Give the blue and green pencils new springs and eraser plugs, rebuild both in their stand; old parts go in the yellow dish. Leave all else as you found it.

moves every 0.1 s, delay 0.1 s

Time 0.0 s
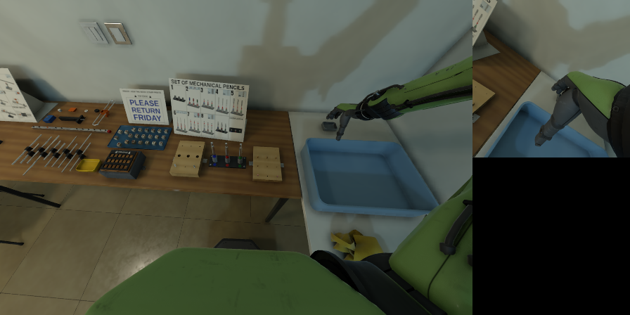C556 R599616365500600500504500600096t515488623i521606624m504606625r487607622e596513292 E502557

hold
B497500499
B488500495
B477500491
B465500486
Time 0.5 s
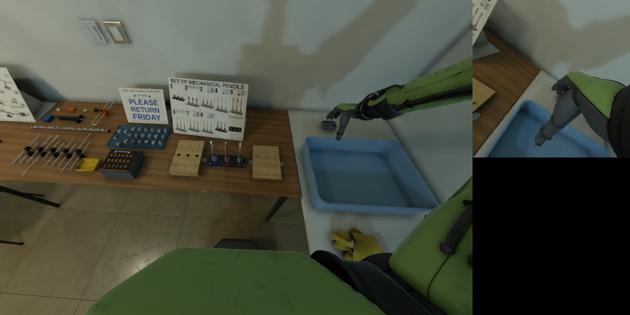C557 R599616364500600499504501600096t515488623i521606624m504606625r487607622e596513292 E502557

B454501482
B446501477
B440501476
R500499499 B435502475
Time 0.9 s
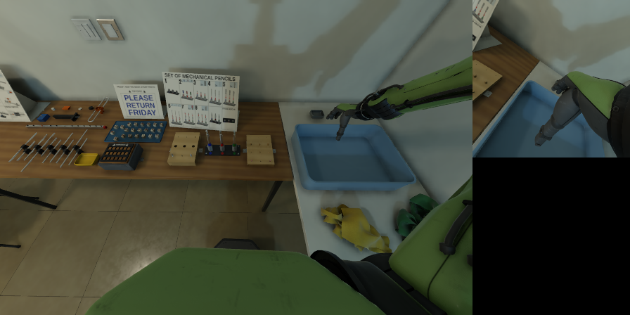C556 R599616365500600500504500600096t515488623i521606624m504606625r487607622e595513296 E502557

B433502474
B432502474
B434501476
B439501477
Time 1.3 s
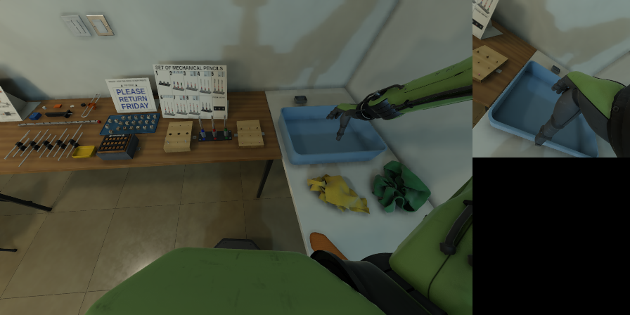C556 R599615365500600500504500600096t515488623i521606624m504606625r487607622e595513296 E502557

B446501479
B454501481
B463501486
B474501490
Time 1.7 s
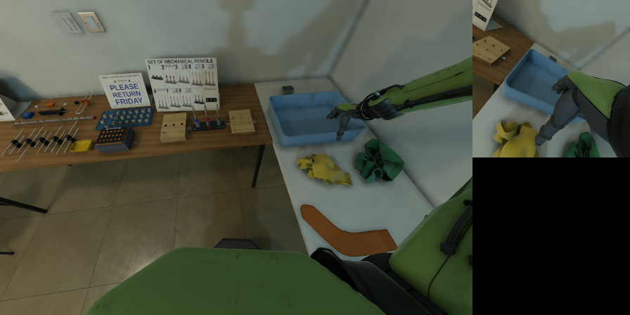C556 R599615365500600500504500600096t515488623i521606624m504606625r487607622e596513295 E502557

B486500495
B496500502
R499502504 B500500509
B499500518
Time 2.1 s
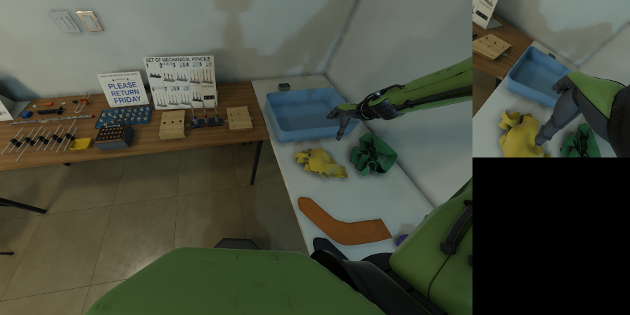C556 R599615365500600500504500600096t515488623i521606624m504606625r487607622e596513291 E502557

B497500528
R498499498 B496500538
R498499500 B496500547
B495500555
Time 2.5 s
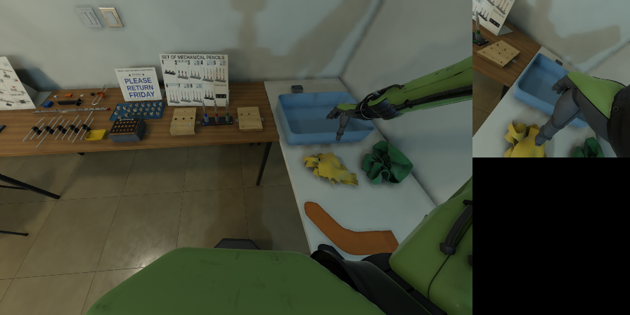C556 R599615365500600500504500600096t515488623i521606624m504606625r487607622e597513291 E502557

R499501502 B494500562
B493500568
B493500574
B493500578
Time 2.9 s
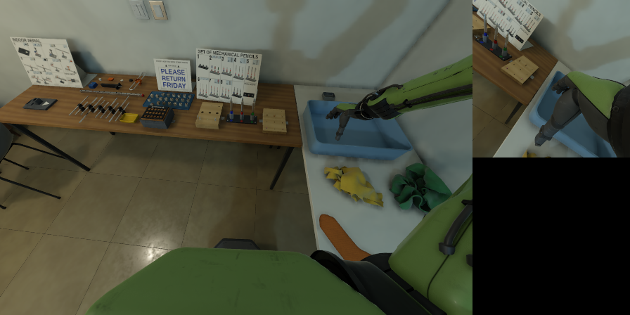C556 R599616365500600500504500600096t515488623i521606624m504606625r487607622e597513290 E502557

R499500501 B492500581
R499500501 B492500583
B492500585
B492500584
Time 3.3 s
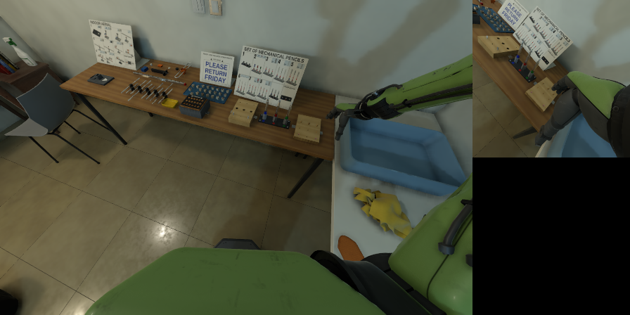C556 R598616365500600500504500600096t515488623i521606624m504606625r487607622e597513289 E502557

B492500582
B493500579
B493500576
B493500570
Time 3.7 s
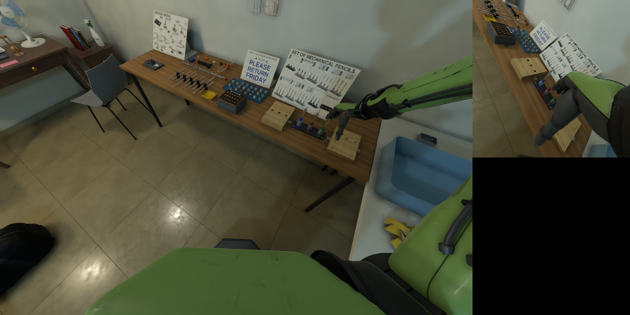C556 R598615365500600500504500600096t515488623i521606624m504606625r487607622e597513290 E502557

B493500564
B494500556
R501499499 B495500548
B497500540
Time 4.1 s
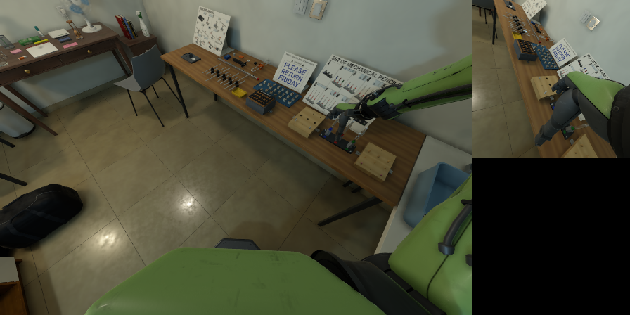C556 R599615365500600500504500600096t515488623i521606624m504606625r487607622e597513291 E502557

B497500530
R501500500 B498500520
R501500499 B499500510
R501500498 B503500499
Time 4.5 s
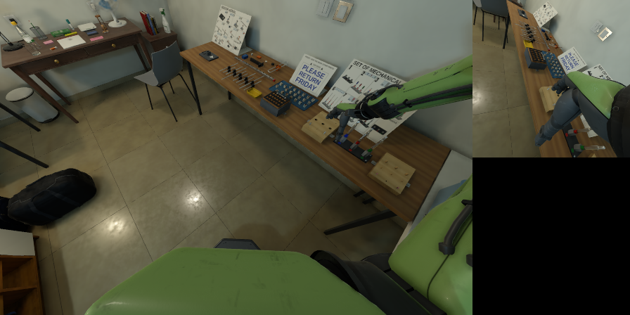C556 R599615365500600500504500600096t515488623i521606624m504606625r487607622e596513291 E502557

B513500485
B526499471
R502501502 B540498457
B550497446
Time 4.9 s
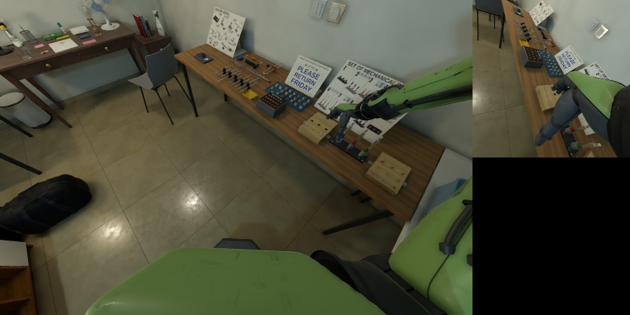C556 R599615365500600500504500600096t515488623i521606624m504606625r487607622e595514292 E502557

R502502502 B558497440
B563496436
B565496434
B563496436
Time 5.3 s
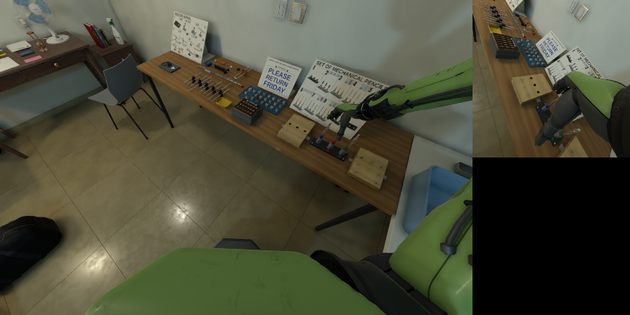C556 R600615364500600500504500600096t515488623i521606624m504606625r487607622e595514290 E502557

B558496441
B551497449
B541498460
B529498472
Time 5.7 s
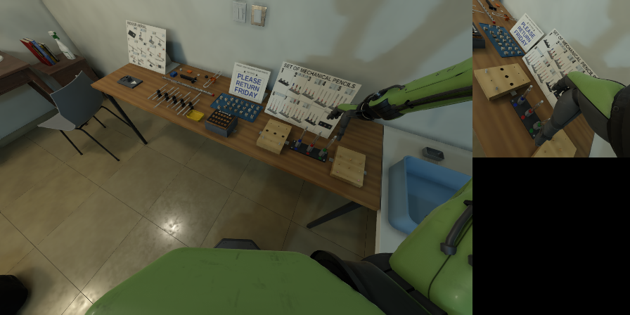C556 R599616364500600500504500600096t515488623i521606624m504606625r487607622e595513290 E502557

B516499484
R498498498
hold
hold
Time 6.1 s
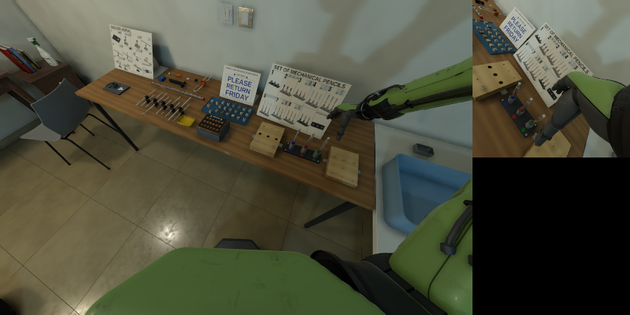C556 R599616364500600500504500600096t515488623i521606624m504606625r487607622e596513291 E502557

hold
hold
E498499
E482489
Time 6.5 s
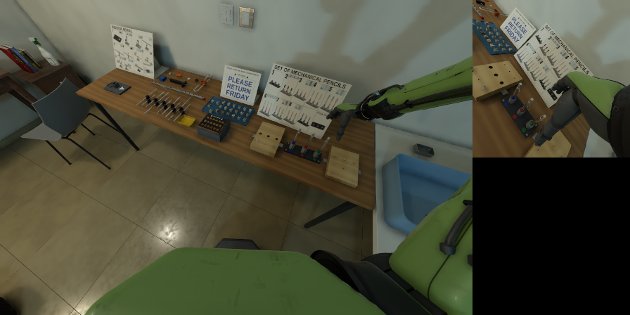C556 R599616365500600500504500600096t515488623i521606624m504606625r487607622e596513291 E502557

E456473
E433459
E427457
E445467
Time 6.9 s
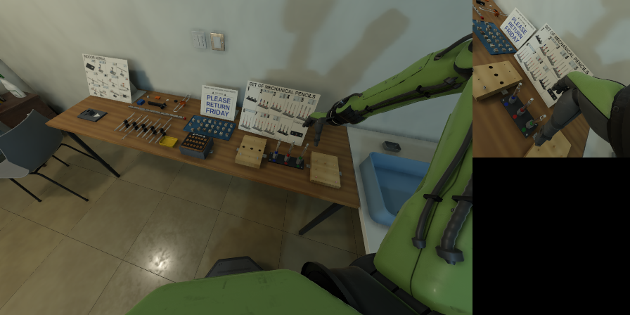C550 R574618379500600500485500599096t515488623i521606624m504606625r487607622e584516306 E492550

hold
hold
hold
hold
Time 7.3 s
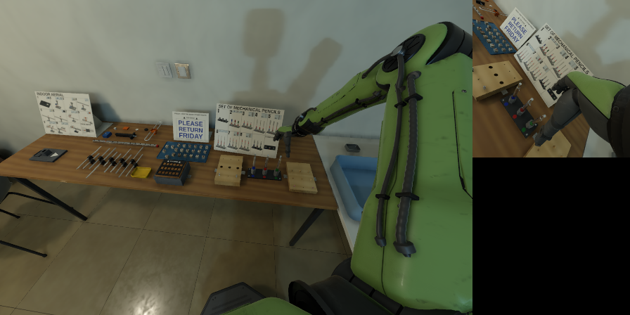C545 R551619387500600500471500596096t515488623i521606624m504606625r487607622e572517317 E483545

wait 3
Ri499500500m500496500
Ri497500500m500476497r500484501
Ri496500500m501449480r500456492
Ri495500500m502444456r502437465
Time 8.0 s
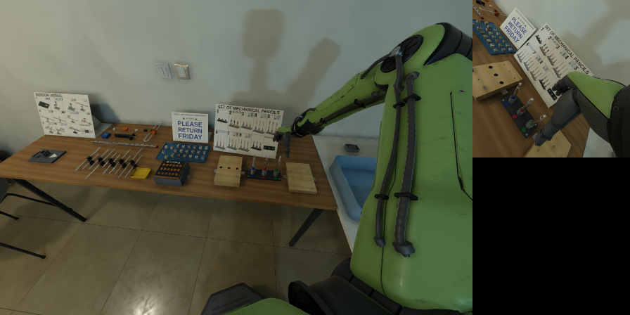C545 R551619387500600500471500596096t515488623i519606624m504592624r487598623e572517317 E483545

Rm502464456r503451448
Rm501486472r503476456
Rm501497491
Rm500499495r500499493
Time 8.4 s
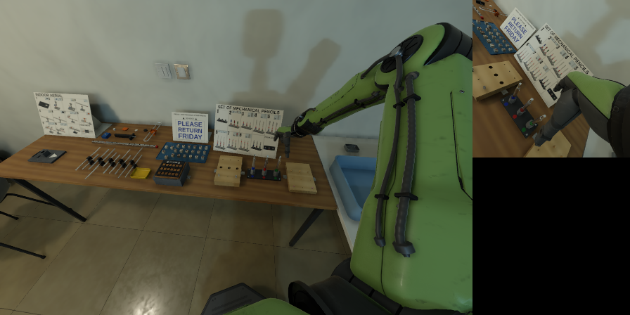C545 R551619387500600500471500596072t515488623i515605624m506544579r490540572e571517317 E483545

Rr500501496
hold
R502498497501500501500t500505502i500490502r500501498
R511492488503500504500t500512501i500483498m500500499
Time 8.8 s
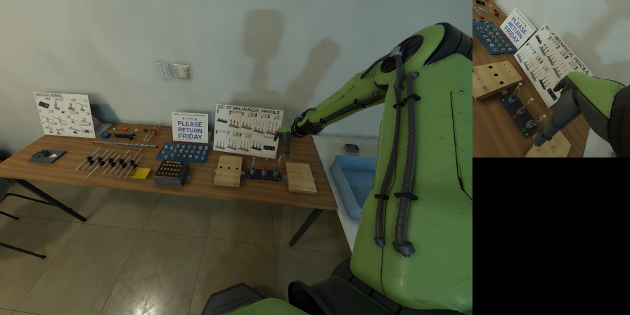C545 R551619387500600500471500596072t515488623i515605624m506544575r490540567e572517317 E483545

R519487479506499508500t500511501i500484497
R522486473509499512500t500511500i500487490
R518489473511500514500t500509495i501488485
R510492478512501514500t500512488i501489487
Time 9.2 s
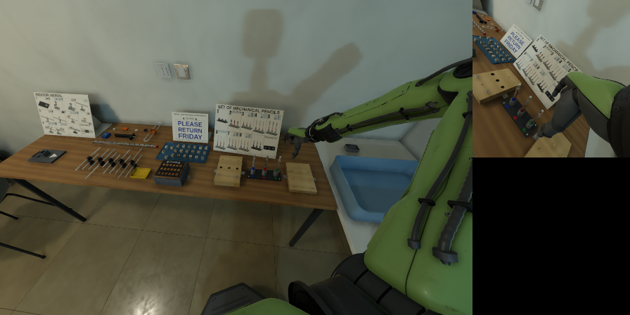C545 R558614378487599510471486595047t515501624i515584618m506544574r490540566e590519305 E483545

R503495484513502513500t500512483i501490492
R499496489513504513500t501510486i501491498
R497498493513505513500t501512492i501489500
R496499496513506513500t501511497i501495500
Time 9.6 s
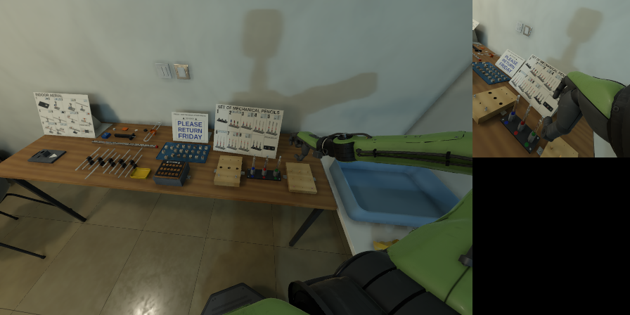C545 R558612373469590530480463591026t516516608i517571608m506544574r490540566e613539286 E483545

R494500499513508512500t501512499i501496500
R492501503513509511500t500504498i501495497m500500499r500500499
R490503508512511511500t500497500i500498500m500500501r499500500
R487505512510513510500t500499500r499500500
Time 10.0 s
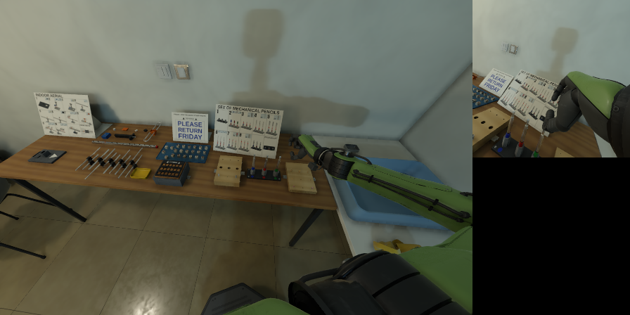C545 R555611374460577550498445583011t517527606i518564607m506544574r490540566e617570272 E483545

R483506516508514509500t500502501m500500501r500500501
R477509521505515507500r501500500
R472512527500516504500t500502500i500497499
R466514531494514500500t501509496i502490495m500500497r500500497
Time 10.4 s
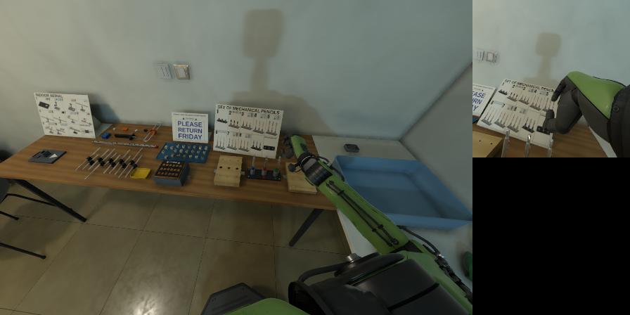C545 R548614382463567565522438576011t517528606i518565608m506544575r490540566e601605268 E483545

R464515532489511496500t501502500i500501500m500500499r499500500
R467516527485506493500i499503501m500500501
R474516521484502491500t500497502m500500502r500500501
R480515515484500490500m500500501
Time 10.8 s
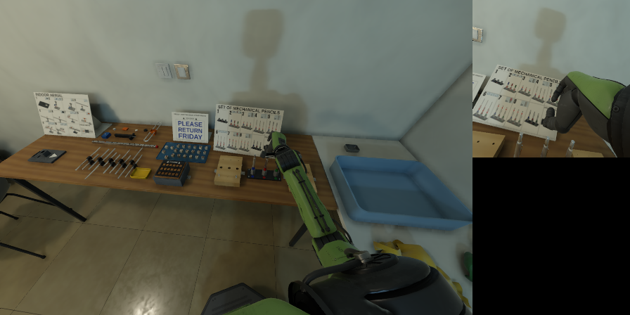C545 R535621394477579557529450582008t518531606i518564607m506543574r489540566e568623281 E483545

R484514511484498490500
R486515508484497490500
R487515506484495490500
R489515503484495490500
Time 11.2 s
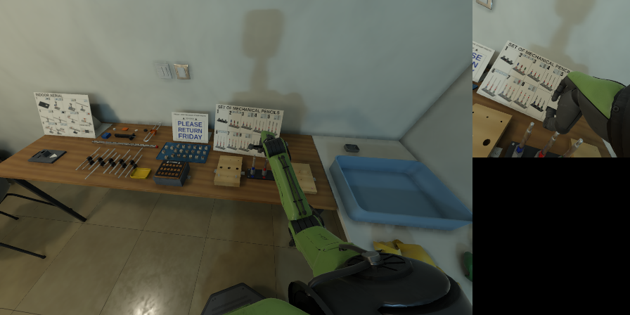C545 R528628398488593536520467592009t518530606i518565608m506543574r490540566e552622292 E483545

R491516501485494491500
R493517499485494492500
R495516498486494493500
R497510498492496496500
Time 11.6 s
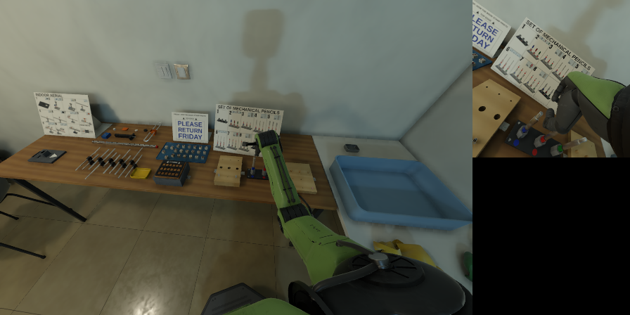C545 R525635397498599513508487599009t518530606i518565608m506543574r490540566e544618300 E483545

hold
R500499499500500500500
hold
hold
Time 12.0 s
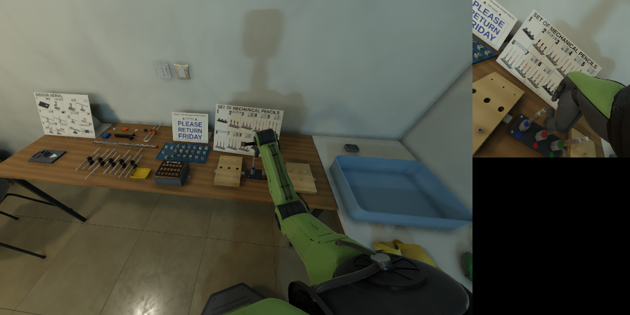C545 R524637397500600509506491599009t518530606i518565608m506543574r490540566e542616301 E483545

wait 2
R500501500
R500507500
R499515500500499500500
R498520501
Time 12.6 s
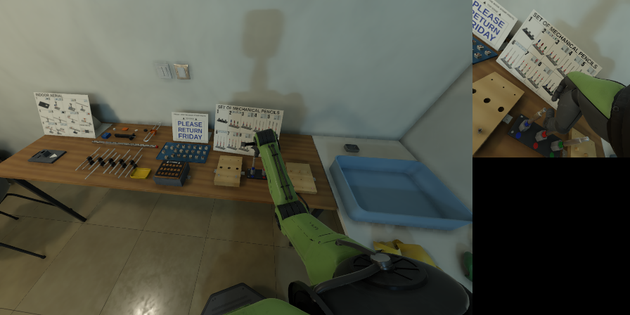C545 R524638397500600509506491599009t518530606i518565608m506543574r490540566e542616301 E483545

R498521501500499500500
R499518500500499500500
R499513500
R499506500
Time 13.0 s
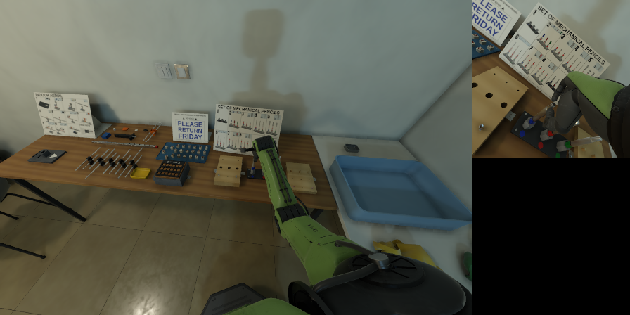C545 R524646397500600509504491600009t518530606i518565608m506543574r490540566e542618299 E483545

hold
hold
R500500500t500505500i501495500
hold
Ri501495500
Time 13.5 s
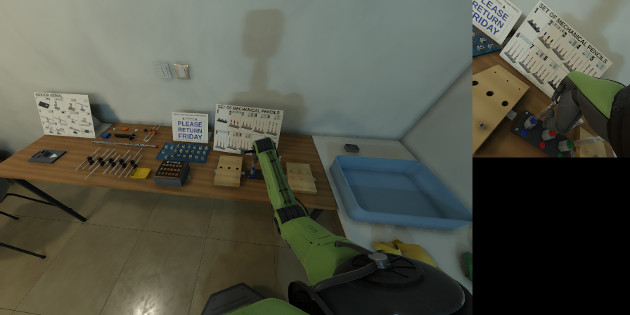C545 R523648397500600509504491600008t518530606i518564608m506543574r490540566e542618299 E483545

Ri500495500
Rt500501500i500495500
Rt500501500i500495500
Rt500502500i501495500
